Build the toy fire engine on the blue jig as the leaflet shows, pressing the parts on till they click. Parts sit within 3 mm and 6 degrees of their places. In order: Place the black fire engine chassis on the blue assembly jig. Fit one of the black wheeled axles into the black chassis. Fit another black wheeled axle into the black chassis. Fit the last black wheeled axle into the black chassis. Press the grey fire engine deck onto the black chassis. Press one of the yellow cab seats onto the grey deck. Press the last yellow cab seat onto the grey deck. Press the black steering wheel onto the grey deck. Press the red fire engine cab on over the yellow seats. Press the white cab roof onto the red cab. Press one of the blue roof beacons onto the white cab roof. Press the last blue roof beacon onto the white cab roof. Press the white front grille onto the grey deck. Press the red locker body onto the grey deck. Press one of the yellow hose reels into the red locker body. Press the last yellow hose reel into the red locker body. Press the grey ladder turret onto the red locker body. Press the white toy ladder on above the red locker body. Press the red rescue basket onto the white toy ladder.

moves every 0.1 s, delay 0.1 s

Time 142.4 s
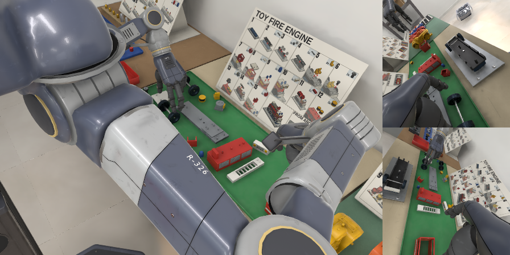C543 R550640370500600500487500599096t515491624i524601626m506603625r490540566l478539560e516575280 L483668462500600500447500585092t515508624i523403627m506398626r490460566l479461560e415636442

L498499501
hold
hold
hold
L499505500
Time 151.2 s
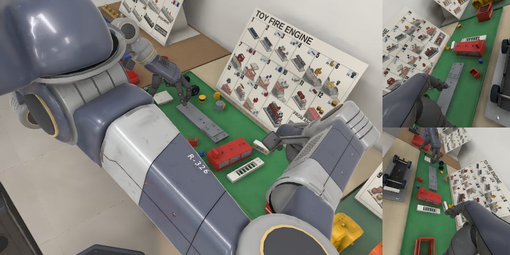C543 R550640370500600500487500599096t515491624i524601626m506603625r490540566l478539560e516575280 L485663458498600500401498515092t515507624i523402627m506399626r490460566l479461559e403640423

R498499500 L518504552499534498500
L516503548500531499500
L516503543500529499500
L514503538500525499500
L511502533500521499500
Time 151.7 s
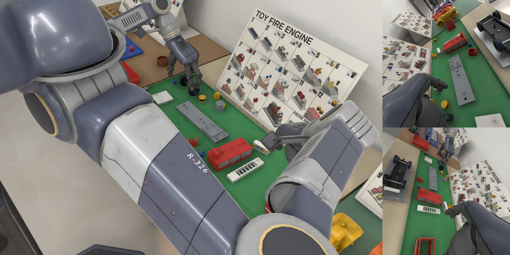C543 R550640370500600500487500599096t515491624i524601626m506603625r490540566l478539560e516575280 L496665487500600500432500573092t515508624i523402627m506399626r490460566l479461559e424622464

L508504526501517500500
L505508517501512500500
L502510510500507499500
L500506504
hold
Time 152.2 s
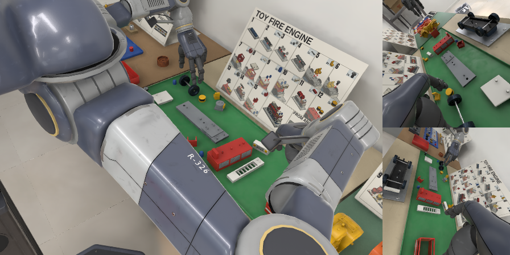C543 R550640370500600500487500599096t515491624i524601626m506603625r490540566l478539560e516575280 L500669498501600499452501588092t515508624i523402627m506399626r490460566l479461559e435608472

hold
hold
hold
hold
L498500499
hold
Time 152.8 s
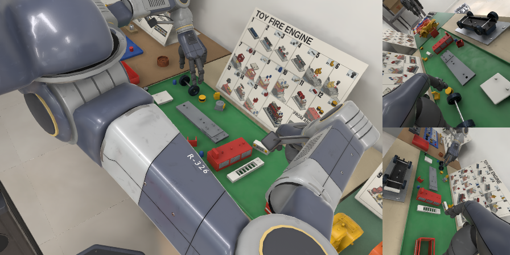C543 R550640370500600500487500599096t515491624i524601626m506603625r490540566l478539560e516575280 L500669498501600500452501587092t515508624i523402627m506399626r490460566l479461559e435609472

hold
hold
L498506500501500501500
L498514500
L499517500
L499516500t500495500i500498499m500503500
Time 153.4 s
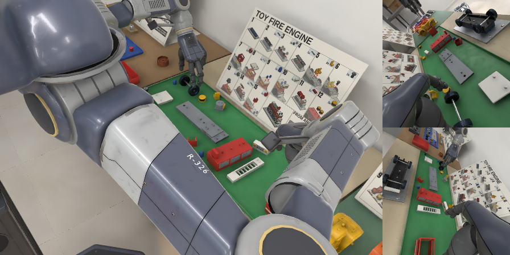C543 R550640370500600500487500599096t515491624i524601626m506603625r490540566l478539560e516575280 L499673498499600500452499587092t515508624i523402627m506399626r490460566l479461559e437608472

L499513499i500499499m500504500
L499509499t500495500i500498499
L498504500t500497500m500504500
Li501493499m501500500
Lt500492501i500496499m500502500r500499498l500499499
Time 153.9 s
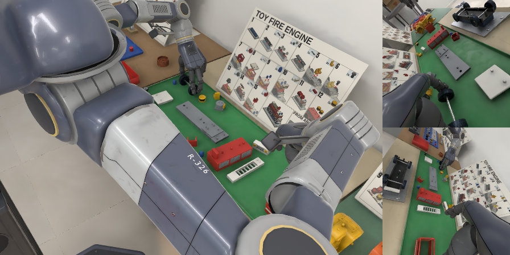C543 R550640370500600500487500599096t515491624i524601626m506603625r490540566l478539560e516575280 L499679498500600500451500587084t515503624i523404627m506404626r490460566l479461559e439606472

Lt500486501i500501500m500505500r500500497l501500497
Lt500486501i500505501m500507500l501500497
Lt500489500i500506501r500500497l501499497
Lm500507500r500500497l501500497
Lt500489500l500500498
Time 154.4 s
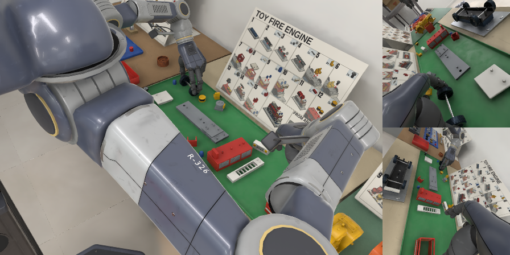C543 R550640370500600500487500599096t515491624i524601626m506603625r490540566l478539560e516575280 L499679499500600500451499587077t515496625i523403626m506405626r490460562l479460556e439606472

Lm500508499r500500497l500500498
Li500503500l500500498
hold
Lm500507500r500499498l500499498
hold
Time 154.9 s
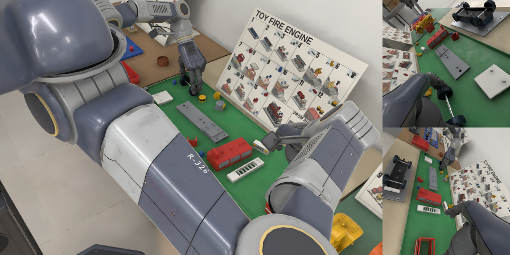C543 R550640370500600500487500599096t515491624i524601626m506603625r490540566l478539560e516575280 L499679499500600500451499587076t515496625i523404626m506405625r490460559l479461553e439606472

hold
Lr500499498l500499499
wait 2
L498488497500499500500t500488500m500509500r499498499l500499500
L497480493500497500500
L494483486500492500500
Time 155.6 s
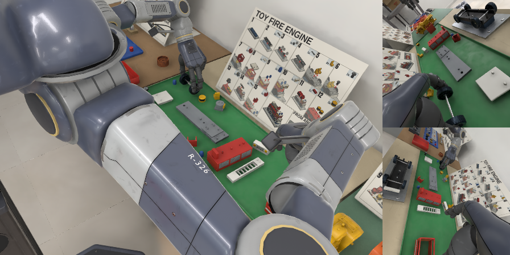C543 R550640370500600500487500599096t515491624i524601626m506603625r490540566l478539560e516575280 L499675497500600501450499586076t515496625i523404626m506405625r490457556l478458551e435611471

L492489479500488500500
L492492475500486500500
L492492470500483500500
L490492463500479500500
L488492458500476500500
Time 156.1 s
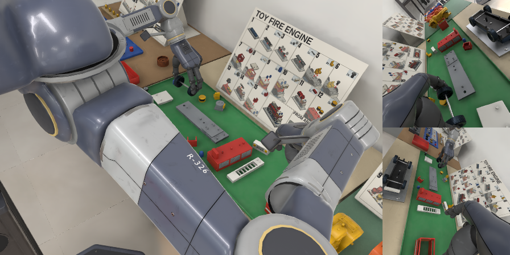C543 R550640370500600500487500599096t515491624i524601626m506603625r490540566l478539560e516575280 L495670482499600501426499568076t515496625i523404626m506405625r489457556l478458551e419629456

L487492452500472500500
L486490446500468500500
L485489443500466500500
L484489442500466500500
L484490442500467500500
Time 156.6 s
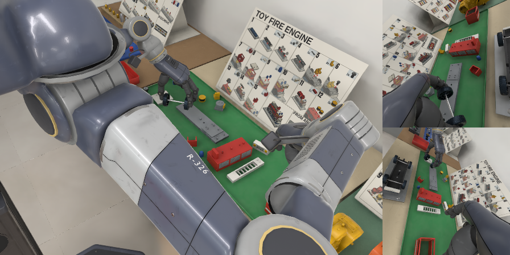C543 R550640370500600500487500599096t515491624i524601626m506603625r490540566l478539560e516575280 L488665453499600501401499514076t515496625i523404626m506405625r489457556l478458551e402640421

L484490442500466500500
L484490443499466500500e465489455
L484490445499467500500e470487466
L486497453500471500500e476488476
L489506462501476500500e483489483
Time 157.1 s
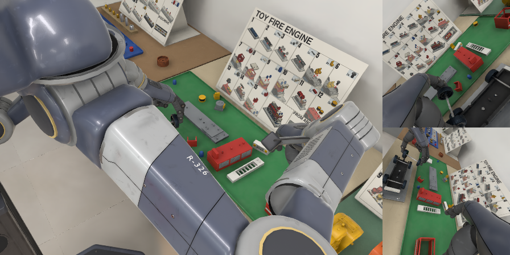C543 R550640370500600500487500599096t515491624i524601626m506603625r490540566l478539560e516575280 L480661422499600499411499455076t515496625i523404626m506405625r489457556l478458551e384634398

L493514477500485500500
L496517492500494500500
L498513500
hold
hold
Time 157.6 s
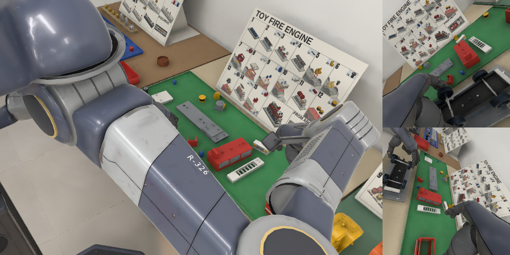C543 R550640370500600500487500599096t515491624i524601626m506603625r490540566l478539560e516575281 L478667416499600499418499443076t515496625i523404626m506405625r489457556l478458551e380631394

hold
hold
hold
L499500501
hold
L499500501
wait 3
L499501500
L500502499500501500500
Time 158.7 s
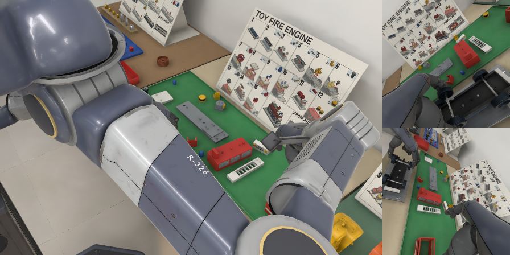C543 R550640370500600500487500599096t515491624i524601626m506603625r490540566l478539560e516575280 L478667416499600499418499443076t515496625i523404626m506405625r489457556l478458551e380632394

L500503499
L499504500
L499505500
L499505500
L498505501
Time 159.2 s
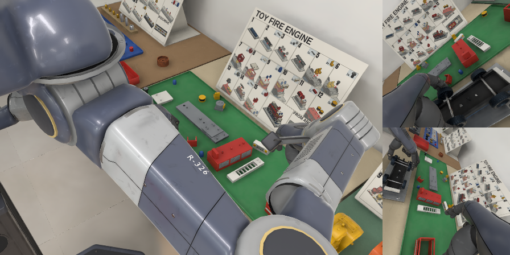C543 R550640370500600500487500599096t515491624i524601626m506603625r490540566l478539560e516575280 L479669416499600499417499444076t515496625i523404626m506405625r489457556l478458551e380632394

L498505500
L499505500
L499505500
L499505500
L499505501
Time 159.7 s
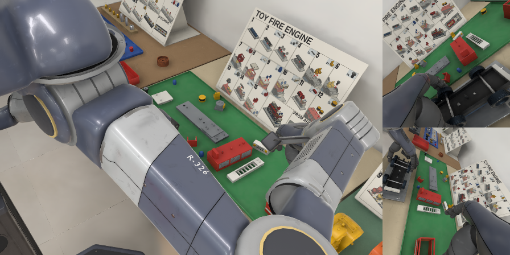C543 R550640370500600500487500599096t515491624i524601626m506603625r490540566l478539560e516575280 L479673416499600499417499444076t515496625i523404626m506405625r489457556l478458551e380631394

L498505501
L498504500
L499504500
L499504500
hold
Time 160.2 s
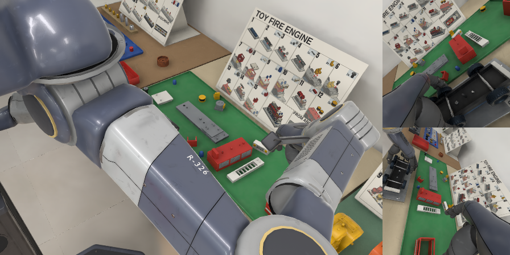C543 R550640370500600500487500599096t515491624i524601626m506603625r490540566l478539560e516575280 L479675416499600500417499444076t515496625i523404626m506405625r489457556l478458551e379631394

hold
L499500500
hold
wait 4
Lt500494500i500501500m500504500
L498501501t500501500i500501500m500501500
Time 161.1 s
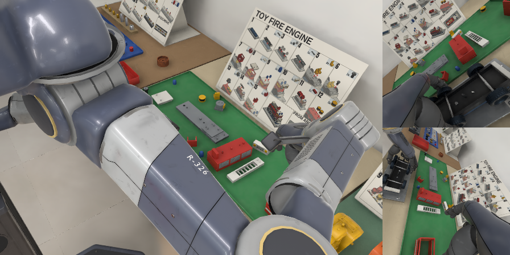C543 R550640370500600500487500599096t515491624i524601626m506603625r490540566l478539560e516575280 L479675416499600500417499444076t515496625i523404626m506405625r489457556l478458551e379631394

Lt500501500i500498500m500498500
Lt500503500i500497500m500497500
Lt500503500i500497500m500496500
L499500500t500510500i500495499m500494500r500501502l500501501
Li500495499r501503503l501502505
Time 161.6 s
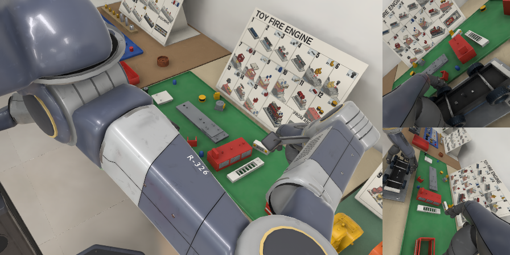C543 R550640370500600500487500599096t515491624i524601626m506603625r490540566l478539560e516575280 L479675416499600499417499444087t515502625i524400626m506400625r489457556l478458551e379631394

Lt500507499i500495499r500501505l500501503
Li500499500r500501503l501502505
L499498500i500502501r500499505l501501504
L499492500t500501500r500501505
L499483501r500501505l501501502
